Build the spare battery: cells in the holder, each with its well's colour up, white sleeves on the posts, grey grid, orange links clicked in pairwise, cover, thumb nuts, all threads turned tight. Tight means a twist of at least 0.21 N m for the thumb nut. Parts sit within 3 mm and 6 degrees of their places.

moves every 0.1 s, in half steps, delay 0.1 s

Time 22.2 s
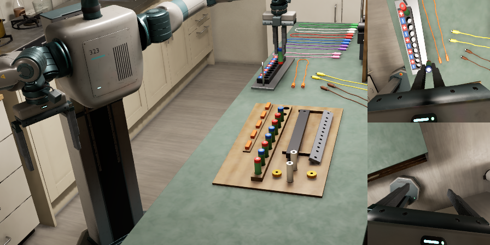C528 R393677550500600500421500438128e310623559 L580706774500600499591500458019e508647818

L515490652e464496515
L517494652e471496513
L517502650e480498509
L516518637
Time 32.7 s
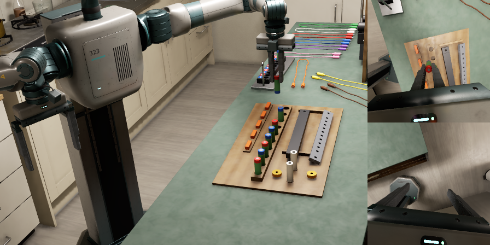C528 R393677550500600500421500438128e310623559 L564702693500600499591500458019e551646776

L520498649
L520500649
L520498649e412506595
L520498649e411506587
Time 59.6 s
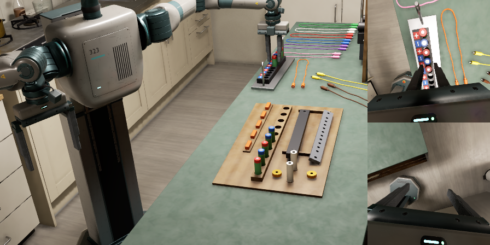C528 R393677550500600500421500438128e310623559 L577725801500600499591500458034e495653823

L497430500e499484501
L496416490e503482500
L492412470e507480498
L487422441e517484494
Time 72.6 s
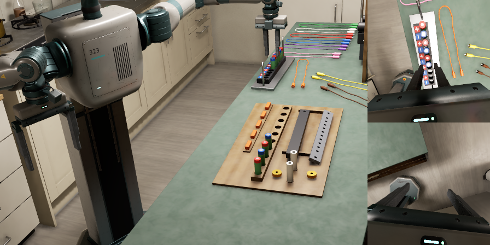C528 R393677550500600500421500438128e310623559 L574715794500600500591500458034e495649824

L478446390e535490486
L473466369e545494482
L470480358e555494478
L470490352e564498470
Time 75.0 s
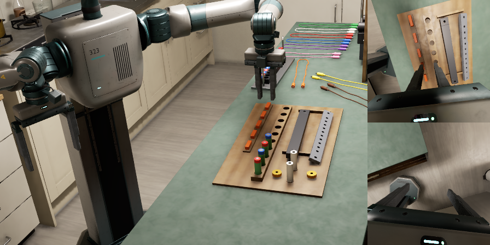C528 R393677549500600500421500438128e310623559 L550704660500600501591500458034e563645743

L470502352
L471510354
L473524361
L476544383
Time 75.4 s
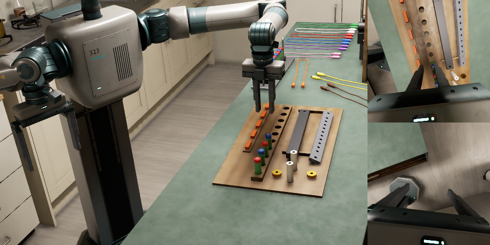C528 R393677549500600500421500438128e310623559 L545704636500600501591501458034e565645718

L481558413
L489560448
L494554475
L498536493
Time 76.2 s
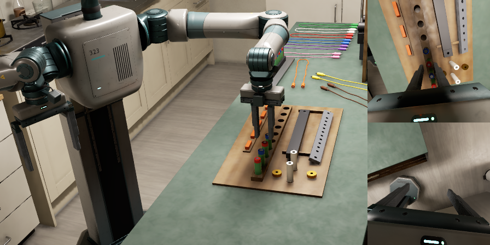C528 R393677549500600500421500438128e310623559 L542717619500600500591500458034e563651701

L501510501
L501524501
L500542503
L499550501e499520499
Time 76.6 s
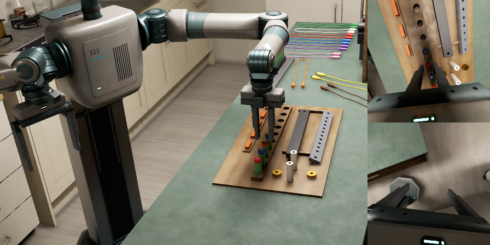C528 R393677549500600500421500438128e310623559 L542719619500600500591500458034e563652701

L499548501
L500538503
L500522503
hold
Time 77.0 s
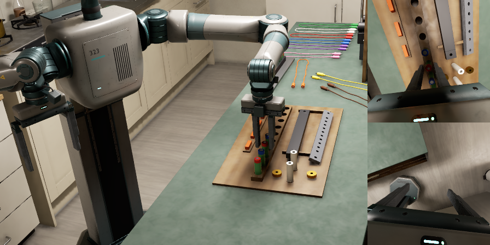C528 R393677549500600500421500438128e310623559 L542726619500600500591500458034e562655701

hold
L500500503500500500465
hold
hold
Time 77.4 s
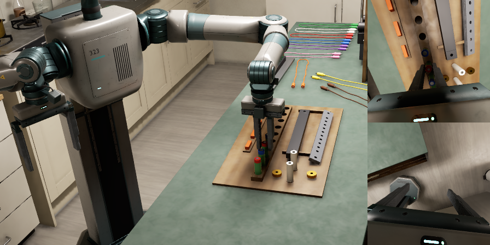C528 R393677549500600500421500438128e310623559 L542727619500600500591500458020e562656701

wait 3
L499484501
L499468501
L499438501
L499416504
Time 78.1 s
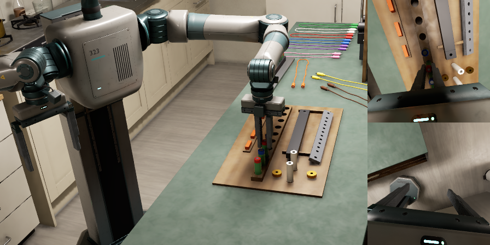C528 R393677549500600500421500438128e310623559 L542725619500600500591500458019e563655701

L502400513
L502398527
L510408556
L516424587
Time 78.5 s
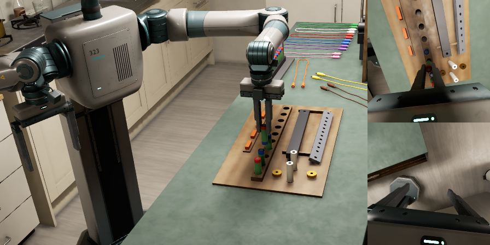C528 R393677549500600500421500438128e310623559 L542710621500600500591500458019e563649703

L520444618
L524460637
L524474648e502488640
L526484649e495490650
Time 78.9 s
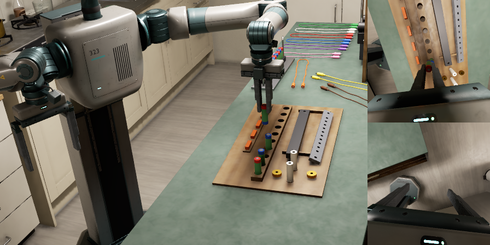C528 R393677549500600500421500438128e310623559 L545702635500600499591499458019e565645718

L525488651
L525490651
L525490651
L525490651
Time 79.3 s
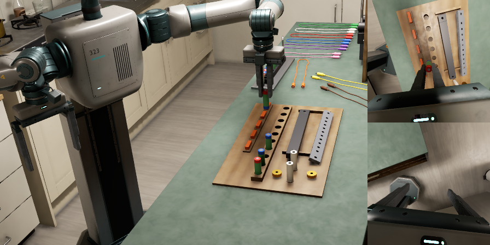C528 R393677549500600500421500438128e310623559 L549700662500600499591499458019e563643742

L523490652
L523490652
L525490651
L525490651
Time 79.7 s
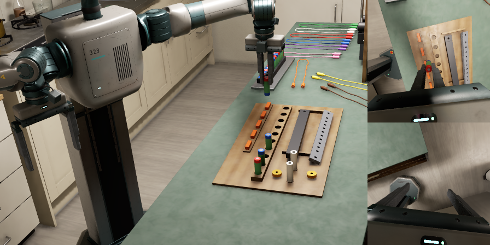C528 R393677550500600500421500438128e310623559 L554698685500600499591500458019e556644767

L525490651
L525490651
L523490649e408508617
L523488649e405512608
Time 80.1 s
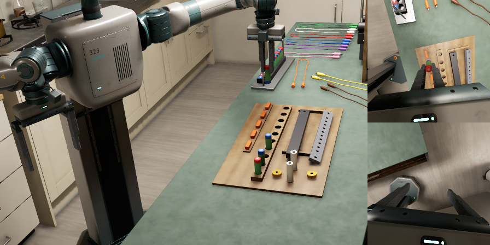C528 R393677550500600500421500438128e310623559 L558697709500600500591500458019e543645789

L523488649e400514596
L525490651
Re501500499 L525490651e397492581
L523490649e396466574
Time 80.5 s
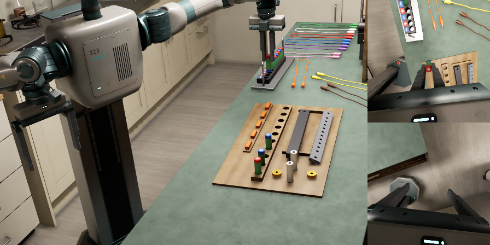C528 R393677550500600500421500438128e310623559 L562696732500600499591500458019e527647805

Re500498500 L523488652
L523488649
L525488651e411460547
L525494651
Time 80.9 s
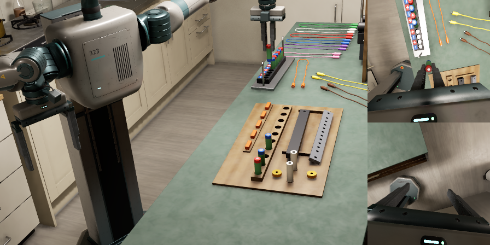C528 R393677550500600500421500438128e310623559 L566694756500600499591500458019e511642816

L525502651
L523512644
L518532623
L513552596e468512513
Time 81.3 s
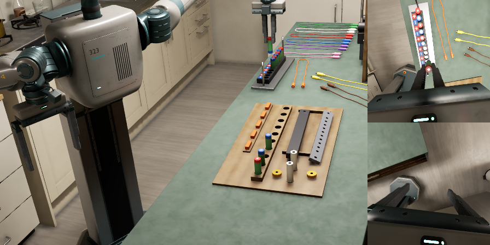C528 R393677550500600500421500438128e310623559 L570695779500600499591500458019e499638822

L508574561e480522509
L504590534e489528506
L500588514
L499576504
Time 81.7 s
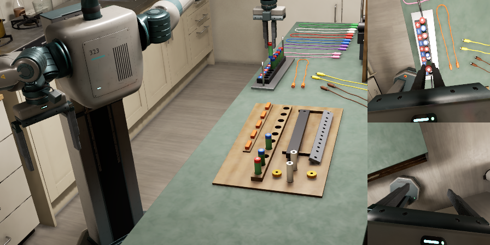C528 R393677550500600500421500438128e310623559 L572707789500600500591500458019e495641824

L497558503
L497544500
L497528500
hold
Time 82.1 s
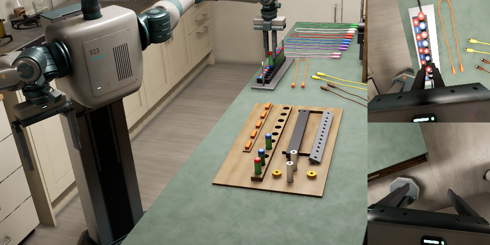C528 R393677550500600500421500438128e310623559 L572717789500600500591500458019e495643824

hold
hold
L499500501
hold
hold
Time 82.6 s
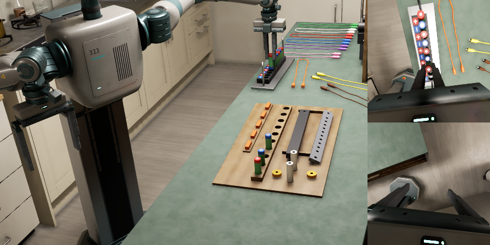C528 R393677550500600500421500438128e310623559 L572718789500600500591500458019e495643824

hold
hold
hold
L496496499
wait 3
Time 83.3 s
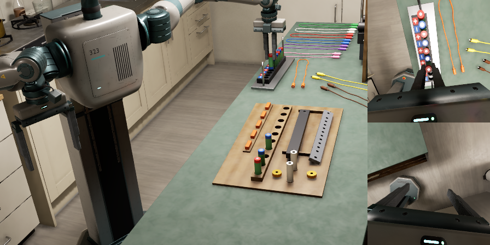C528 R393677550500600500421500438128e310623559 L572718789500600500591500458019e495643824

L497502500
L496506499
L496512499
L496516499e499514501
L497522500e499516501
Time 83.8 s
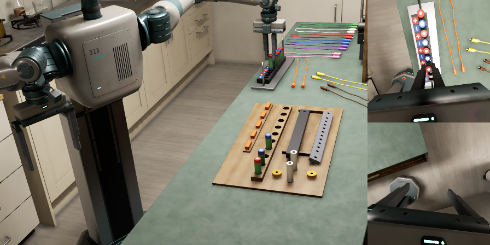C528 R393677550500600500421500438128e310623559 L571719789500600500591500458019e495643824

L499526499e504512498
L497528500
L497522500
L497514500
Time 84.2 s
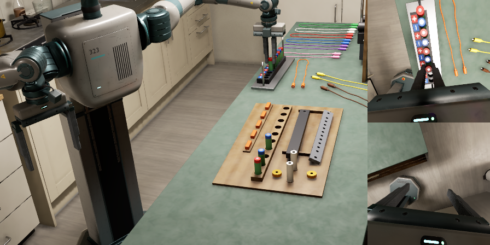C528 R393677550500600500421500438128e310623559 L571723789500600500591500458019e495645824

hold
hold
hold
hold
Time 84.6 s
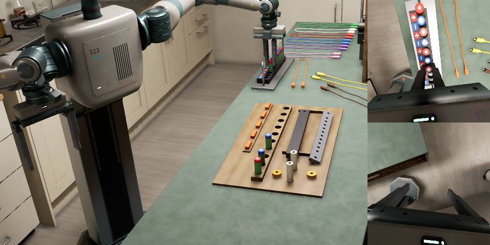C528 R393677550500600500421500438128e310623559 L571725789500600500591500458019e495645824

L497498500499500499515
hold
hold
hold
